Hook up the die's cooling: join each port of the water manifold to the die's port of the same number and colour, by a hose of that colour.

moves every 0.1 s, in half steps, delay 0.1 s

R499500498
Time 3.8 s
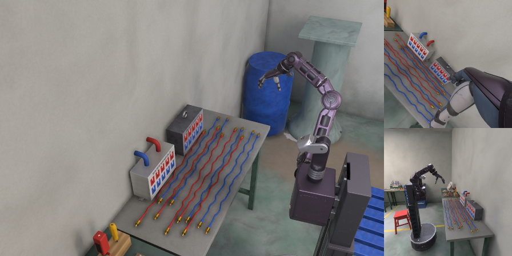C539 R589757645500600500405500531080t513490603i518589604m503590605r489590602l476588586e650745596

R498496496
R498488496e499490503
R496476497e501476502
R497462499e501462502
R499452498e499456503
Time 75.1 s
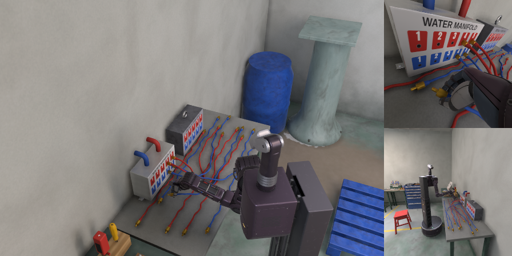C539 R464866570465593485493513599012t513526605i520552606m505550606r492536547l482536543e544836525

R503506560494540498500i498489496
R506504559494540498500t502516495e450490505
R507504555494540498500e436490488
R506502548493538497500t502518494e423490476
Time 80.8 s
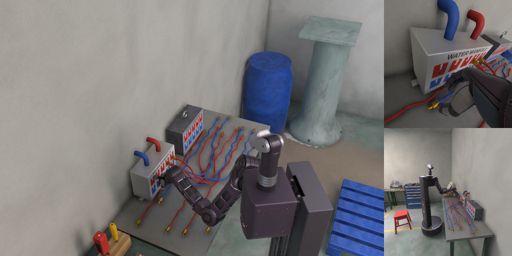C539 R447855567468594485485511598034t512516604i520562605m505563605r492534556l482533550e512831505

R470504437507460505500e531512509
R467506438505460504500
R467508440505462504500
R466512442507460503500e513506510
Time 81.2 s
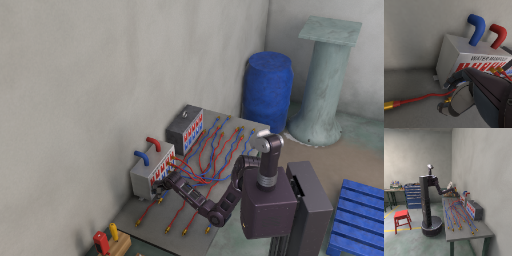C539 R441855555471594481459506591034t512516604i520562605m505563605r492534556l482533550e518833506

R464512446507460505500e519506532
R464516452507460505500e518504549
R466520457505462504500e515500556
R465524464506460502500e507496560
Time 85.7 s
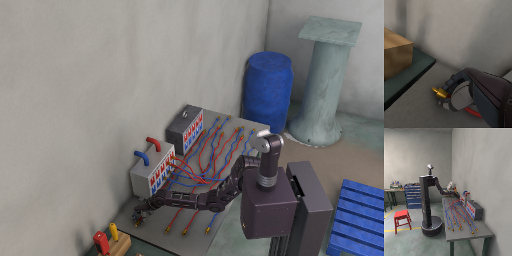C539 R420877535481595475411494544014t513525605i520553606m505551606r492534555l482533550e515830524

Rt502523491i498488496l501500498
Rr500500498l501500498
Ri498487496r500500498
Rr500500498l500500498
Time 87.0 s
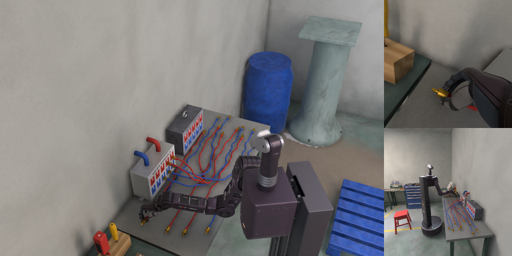C539 R430868530477595481421494561012t511528605i520552606m505552605r492534548l482534544e525834520

R525470502504542500500e509502504
R526474511504542500500e505502504
R526476520504544500500t505522492m500489495r500501499l500501499e501502492
R529478530504542500500
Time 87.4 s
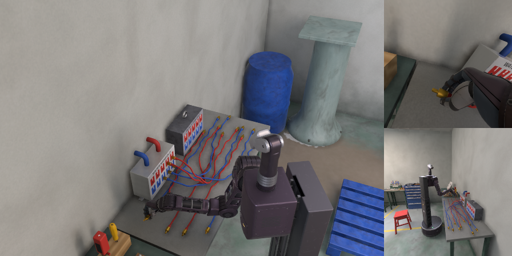C539 R435863531473596491442492581012t511528605i520552606m505552605r492535548l482534543e528835520

R530476537503542499500
R533478546503542499500e494504467
R534480553504542500500e488504445
R537484561505542498500e486500435
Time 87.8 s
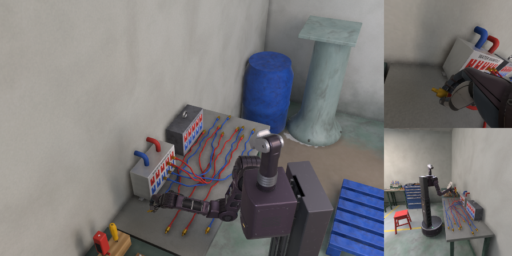C539 R441858540472596500467490594012t512527605i520552606m505551605r492535547l482535542e528836515

R540484569505542498500e481496442
R542484574505542498500e476494459
R545486580505542498500e472492473
R545486584505542498500e469490487
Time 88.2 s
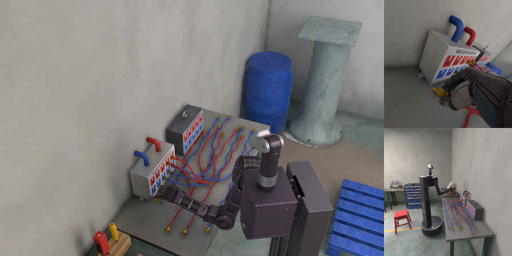C539 R449855554474596510495488599012t513527605i520552606m505551605r492535547l482535542e525835505

R546488587504542500500e466488499
R544490586504542500500e464488509
R542490585505542498500e459486515
R539490582505542498500e454482517
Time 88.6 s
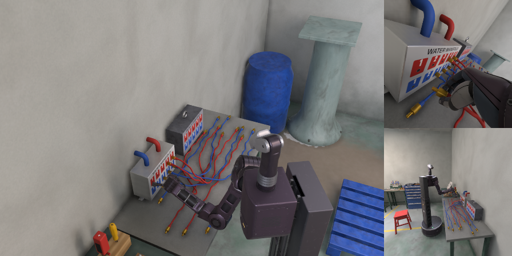C539 R459853573480596520526485595012t514527605i520553606m505550605r492535547l482535542e516833504

R535492578504540500500e446476514
R526494576504534500500e443470517
R516494576503526499500i498487495m499491496r500501500e440466524
R490496561503514499500e441462527
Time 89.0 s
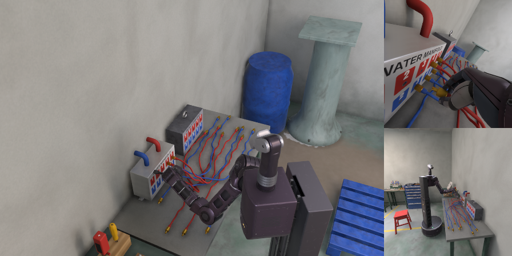C539 R464852587485595526546483587012t514527605i520553606m505550605r492536547l482535542e509829506

R468498539e448464521
R469498517
R486498503500500500500
Rt501523491m501492496
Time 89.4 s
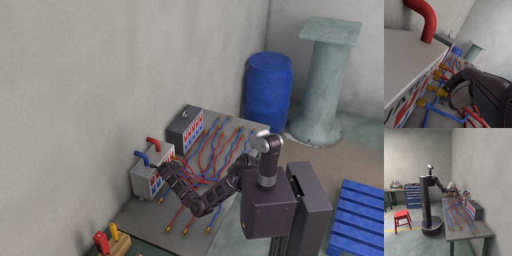C539 R459852595487595527550483585012t514527605i519553606m504550605r492536547l482535542e499823511

hold
R503498499
hold
Rt500520493i499489496m499494497
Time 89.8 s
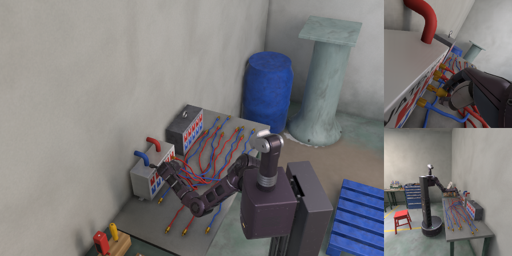C539 R459852595487595527550483585012t514527605i520552606m506550605r492536547l482535542e499822511

Rt499516495i499490497m499495498
hold
hold
hold
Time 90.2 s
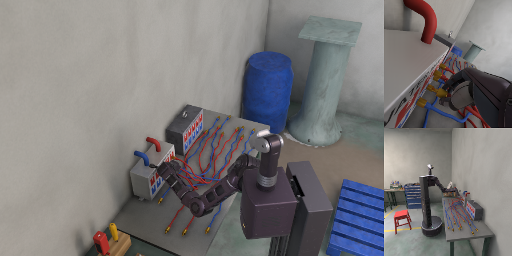C539 R460852595487595527550483585012t512526605i520552606m505551605r492536547l482535542e499822511

hold
hold
R491492501t502517494
R481486503
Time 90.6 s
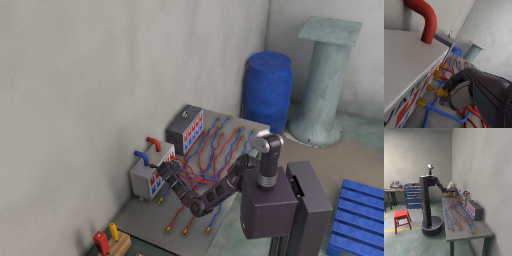C539 R459852595487595527550483585012t512526605i520552606m505551605r492536547l482535542e499822511

R479488504
R486496503
R492500503501498503500t501518494
R494500504504498506500
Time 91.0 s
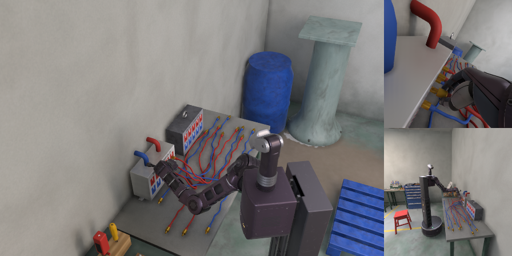C539 R456851596487595527550483585012t513527605i520552606m505551605r492536547l482535542e496820513

R497502503506496511500i498490496
R500506500508494516500t502518494
R500506500509494519500
R500506500509494519500
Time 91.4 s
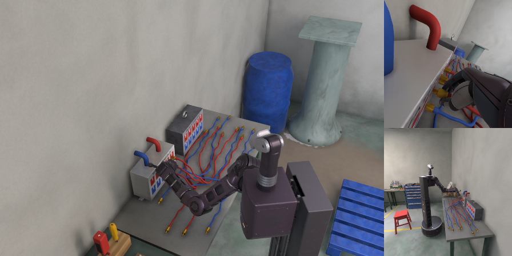C539 R455851597478593530549483586012t512527605i520552605m505551605r492536547l482535542e498822512

Rt503518494
R498502499504498506500t504520493i498489496m500493497
Rt504522492i498488496m500492497
Rt504523492
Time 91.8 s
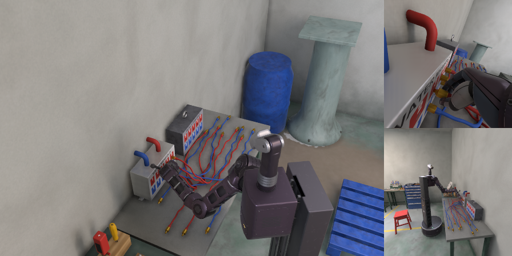C539 R455852597471590533548484586012t512527605i520552605m505551605r492536547l482535542e501824510

Ri498487496
R494500500t506535482i497481492m499485493l500500501
R487500501t509547466i496473485m498477486r500500501
R480500500498500499500t510548463i496472484m498476485
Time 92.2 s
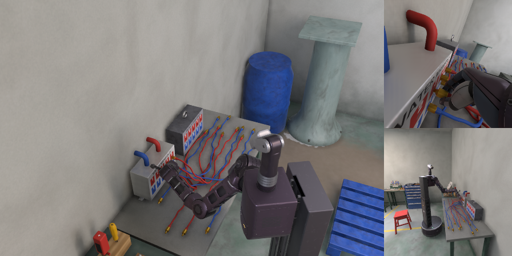C539 R455852597471590533548483586011t512527605i518552605m505550605r492536547l481535543e501824510

R476500501i497471484
R474502500t510547464r500500499
R470500498
R463502500t510547463i496472485m499476484
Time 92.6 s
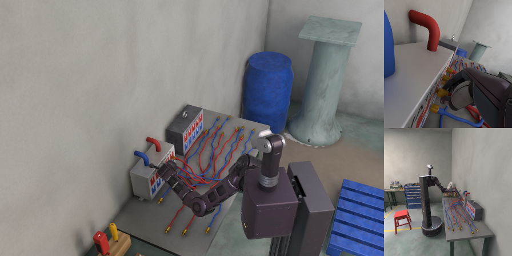C539 R453852597472590533549484586010t511529604i519552605m505551605r492536547l481535543e499823512

R459502500
R459504500502496501500
hold
hold
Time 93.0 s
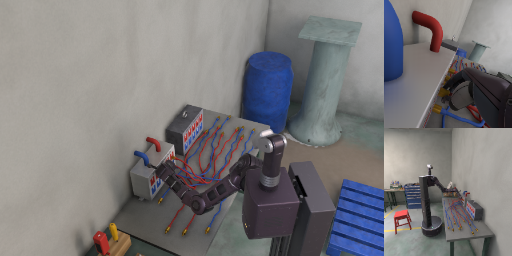C539 R452852597473590534550483585010t510531603i519554606m503553605r492536547l481535543e498821513

hold
R487500499t505527487i499483495m501485494
R500498500t500499500i500499500m500499500
R502500501t500498500i499502500m500502500
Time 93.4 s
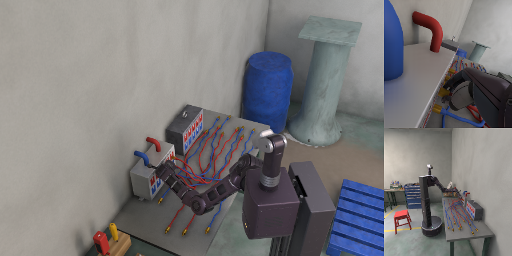C539 R452852597472590534549483585011t510531604i520555606m503553605r492536547l481535543e498822513

R502496496t500496500i499504500m500504500
R509482484500496500500t501490500i500507499m501507499r500500501l500500501
R518466473499494497500t502490500m501506499r500500503l501498503
R522466468499482493500t502494500i501500499m502505499r500499503l500499503
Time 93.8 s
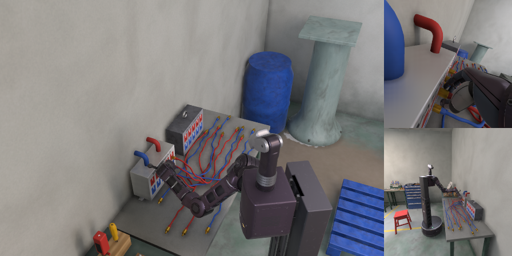C539 R452850596471590533547483587025t510523604i519561606m503560605r492536548l481535544e499823511

R521478472500470489500t502498501i501497500m502498500r500498505l501498504
R520490474498462488500t501500501r500499503l500499503
R518494473498460488500i500498500r500500503l501499502e551530498
R519498471499460487500r500500502l500500501e561534510
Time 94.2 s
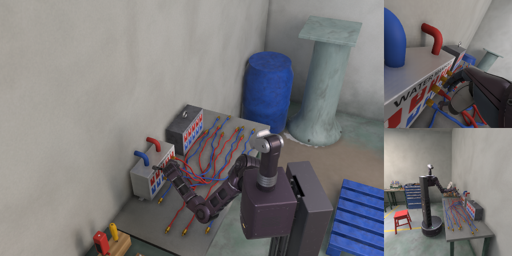C539 R456846590472592526528482594028t512519605i520560606m506560605r492535553l482533548e504826506

R520502469499460487500l500500502e563532511
R518506467499460487500r500500501
R518508467498460488500r500499501
R518512467498460488500
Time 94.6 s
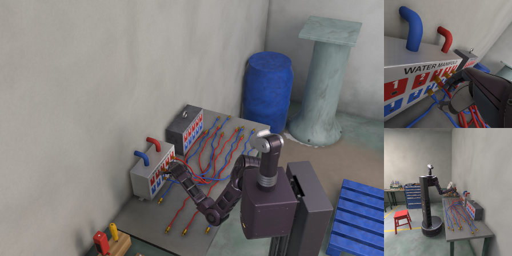C539 R460847584474595519500481598027t512519605i520559605m506559605r492534554l482533550e515832507

R518514468498460488500
R516516468499460487500
R516520468499460487500
R516522468499460487500
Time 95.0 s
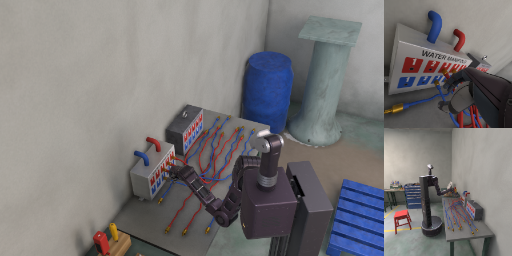C539 R463850578478597511472483594027t512519605i520559605m506559605r492534555l482533550e526836508

R515524469498462488500
R514524471498462488500
R514526473498460488500e561502541
R513526475498460488500e570498564
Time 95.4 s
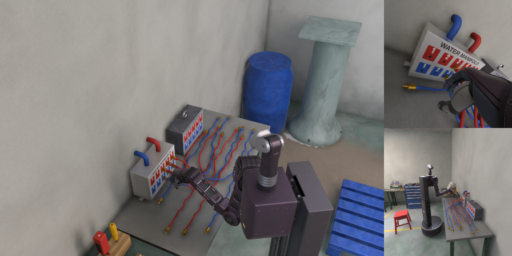C539 R466855572484599506447487584027t512519605i520559605m506559605r492534555l482533550e535837511

R512528477498460488500e574490581
R509530478499460487500e567480587
R509530480499462487500e552476578
R507530483499462487500
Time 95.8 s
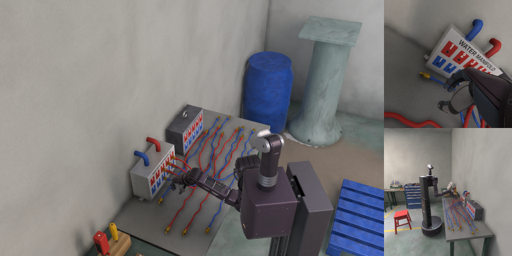C539 R469862567493600502423494564027t512519605i520559605m506559605r492534555l482533550e551835529

R504528486498462488500
R501526492498468490500
R500522496498478495500
R501514498499490497500
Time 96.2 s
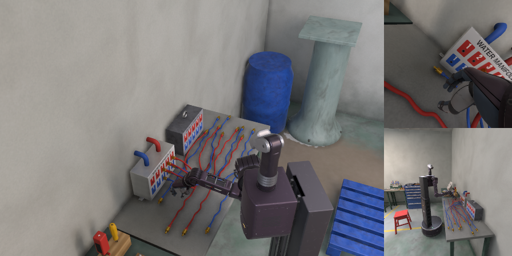C539 R470866566499600500412500547027t512519605i520559605m506559605r492534555l482533550e554832535

hold
hold
hold
R499500497t504502500i500504500
Rt524512498i501519500m500511503r500499506l501500501
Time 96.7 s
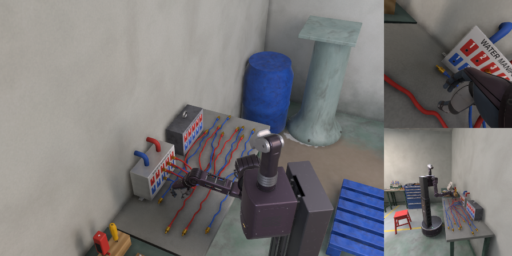C539 R470868566500600500410500545027t512519605i520559605m506559605r492534555l482533550e554832536

Rt540529488i502538494m500533502r498507528l500499511
Rt539544474i502551479m499556489r495541545l494518533
Rt517550464i501537480m498552480r492578526l486555530
Rt495541468m498533481r495575499l482565510
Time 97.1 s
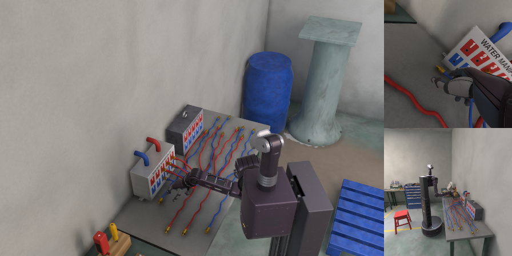C539 R470868565500600500411500545039t558554588i522606594m505605603r488556597l480540577e554832536

Rt489524482i500509492m499514489r499544484l489548490
Rt496507494i500503497m500503497r501514490l497519488
Rt496498505i501495505m500480514r501495504l500503497
Rt493491512i502488511m500432514r503455515l503481510
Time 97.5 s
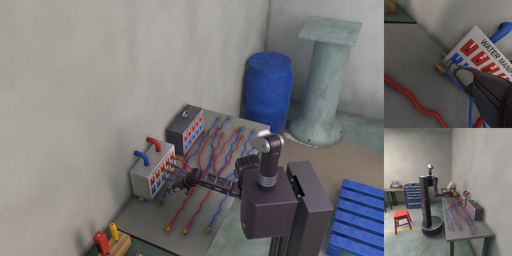C539 R470868565500600500411500545025t551585563i522618584m504626589r485616587l466599576e554832536

Rt485486514i502479515m500412480r506421492l510446506
Rt480485510m501435450r506429458l515436477
Rt484491504r505464452l511457460
Rt492494502i500493503r501493473l507487467
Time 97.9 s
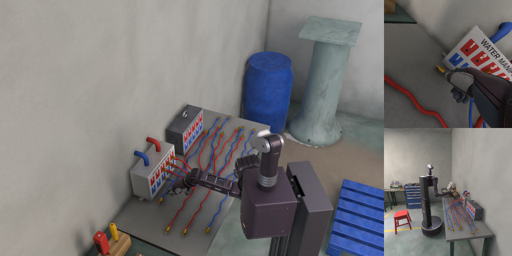C539 R470868565500600500411500545000t532570579i524598599m504533565r492532568l478534570e554832536

Rt498498500m500501494
Rt500498500r500501495l501501496
R490500502l500501498
R475500509
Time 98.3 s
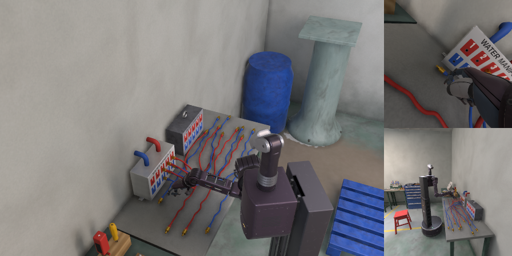C539 R470868566500600500411500545000t528566579i524592601m505534554r492531551l482531547e554832536

R461502516
R455504518
R457510519
R463516517
